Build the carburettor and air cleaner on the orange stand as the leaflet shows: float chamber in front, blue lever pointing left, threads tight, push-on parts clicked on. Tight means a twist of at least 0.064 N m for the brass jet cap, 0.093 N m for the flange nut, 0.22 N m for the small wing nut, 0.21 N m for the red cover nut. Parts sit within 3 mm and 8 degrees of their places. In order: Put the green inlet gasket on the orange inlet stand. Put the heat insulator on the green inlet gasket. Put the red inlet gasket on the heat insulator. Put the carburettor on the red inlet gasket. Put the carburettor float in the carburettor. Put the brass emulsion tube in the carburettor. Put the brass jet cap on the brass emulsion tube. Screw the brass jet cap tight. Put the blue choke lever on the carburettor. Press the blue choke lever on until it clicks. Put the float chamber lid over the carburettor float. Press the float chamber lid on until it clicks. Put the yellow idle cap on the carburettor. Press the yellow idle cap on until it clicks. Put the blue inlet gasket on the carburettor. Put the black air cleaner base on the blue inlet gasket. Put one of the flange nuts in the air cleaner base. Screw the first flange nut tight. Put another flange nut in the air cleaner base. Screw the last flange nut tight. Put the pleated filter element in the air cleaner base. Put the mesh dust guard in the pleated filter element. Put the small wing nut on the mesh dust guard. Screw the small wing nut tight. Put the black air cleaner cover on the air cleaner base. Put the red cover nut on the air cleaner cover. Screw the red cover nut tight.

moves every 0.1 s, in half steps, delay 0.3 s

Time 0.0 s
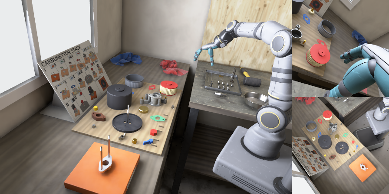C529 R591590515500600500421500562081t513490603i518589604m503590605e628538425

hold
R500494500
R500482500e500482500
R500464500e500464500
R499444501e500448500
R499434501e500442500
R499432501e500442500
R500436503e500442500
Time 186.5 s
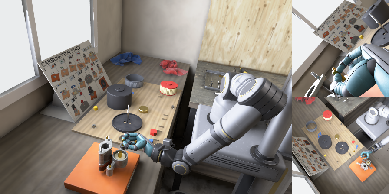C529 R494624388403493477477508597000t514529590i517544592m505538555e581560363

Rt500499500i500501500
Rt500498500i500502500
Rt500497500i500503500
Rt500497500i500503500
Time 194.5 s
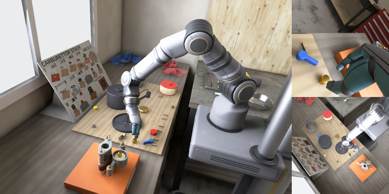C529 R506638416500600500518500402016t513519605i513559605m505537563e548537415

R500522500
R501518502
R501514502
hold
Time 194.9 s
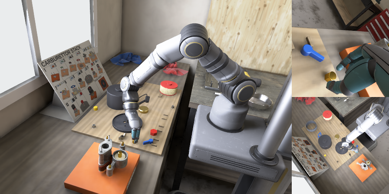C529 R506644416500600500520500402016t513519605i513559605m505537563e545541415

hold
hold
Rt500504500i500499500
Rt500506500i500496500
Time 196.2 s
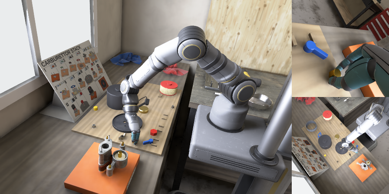C529 R506646416500600500520500402005t513528605i513554605m505537563e544543415

Rt501508498m500500497
Rm500500497
hold
Rm500500497
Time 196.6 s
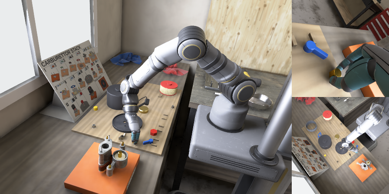C529 R506646416500600500520500402003t513529604i513553605m505537560e544543415

hold
hold
R500494500m500500498
R500486500
R501470502
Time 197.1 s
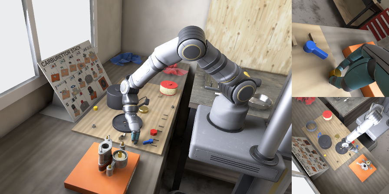C529 R506646416500600500520500402004t513529604i513553605m505537556e544543415

R501452502m500501498
R501428502
R501414502
R501420502
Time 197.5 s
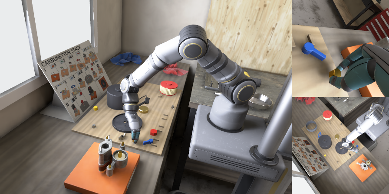C529 R506644416500600500519500402004t513529604i513553605m505537554e545542415

R501438502
R501464502
R500482500
hold
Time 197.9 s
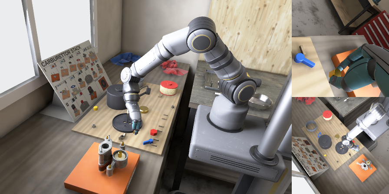C529 R506632416500600500519500402004t513529604i513553605m505538553e550535415

hold
hold
R499494496497516503500
R498490490494534507500
R498484484492550507500
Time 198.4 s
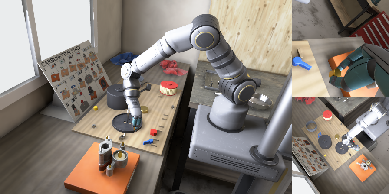C529 R506629416500600500520500402004t513529604i513553605m505538553e553533415

R499482481492556507500
R498482479494558507500
R498484477496560506500
R496484478496560506500
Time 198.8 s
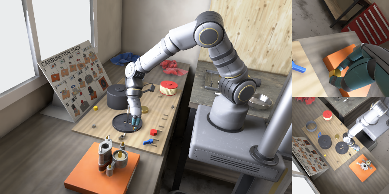C529 R505628414497600497503498400004t513529604i513553605m505538553e555531416

R495484476498560505500
R495484476498558505500
R494484474500558504500
R494486474499558503500
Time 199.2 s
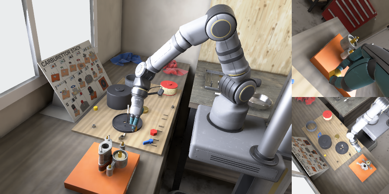C529 R505625410493600497471495404004t513529604i513553605m505538553e563525416

R494486472499558503500
R492486473498558501500
R490484469500560500500
R488484470499562498500
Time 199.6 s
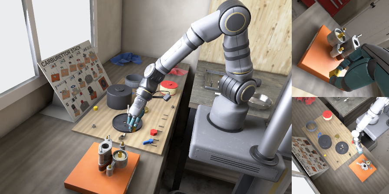C529 R504623406490599499443493418004t513529604i513553605m505538553e571521417

R487484466499564496500
R484482465498566494500
R482484466497566493500
R482484471497556493500e501498504
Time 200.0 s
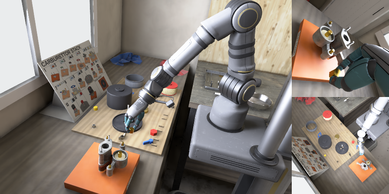C529 R502621401490599502420493440004t513529604i513553605m505538553e578518417

R486488475495546493500e495500509
R488490481496536495500e493500509
R491490482496532495500e494502500
R488490479496536495500
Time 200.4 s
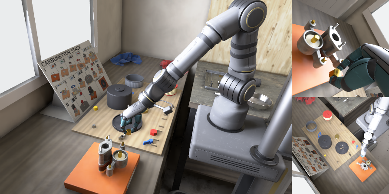C529 R500619396495600503405496470004t513529604i513553605m505538553e581518417

R486492475496540495500
R485494474496540495500
R486498475497538497500
R488506479499530498500
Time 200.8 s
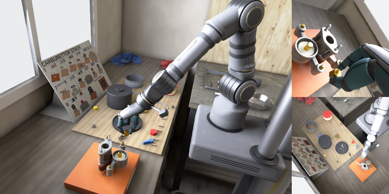C529 R498617393498600502401498489004t513529604i513553605m505538553e580518417

R489514483500524500500
R493514488
hold
hold
